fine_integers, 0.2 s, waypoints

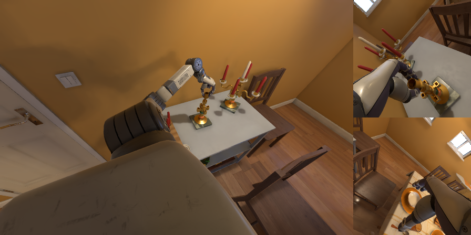R 486 -390 1322, 0 0 -100, 100 0 0, 96, tips 15 -12 123, 21 106 124, 4 106 125, -13 107 122, -28 104 102. L 518 586 1068, -1 1 -100, -95 30 1, 23, tips 16 -27 125, 24 -65 126, 6 -65 126, -10 -41 58, -21 -41 53. Base. Head 66 50. Camera 80 71 1600, 26 59 -77, 92 -40 0
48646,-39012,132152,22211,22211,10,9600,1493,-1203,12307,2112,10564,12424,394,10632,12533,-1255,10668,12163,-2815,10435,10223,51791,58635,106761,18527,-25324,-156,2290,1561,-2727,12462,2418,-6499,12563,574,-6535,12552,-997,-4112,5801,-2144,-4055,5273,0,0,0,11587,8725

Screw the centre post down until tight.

48756,-39059,132096,22210,22220,4,9600,1492,-1200,12307,2112,10562,12425,393,10631,12533,-1256,10666,12164,-2815,10434,10224,51899,58650,106774,11533,-29187,10,764,1263,-3505,12271,2331,-6104,12509,588,-6196,12440,-1054,-4159,5760,-2116,-4090,5233,-5,-1,1,11575,8723
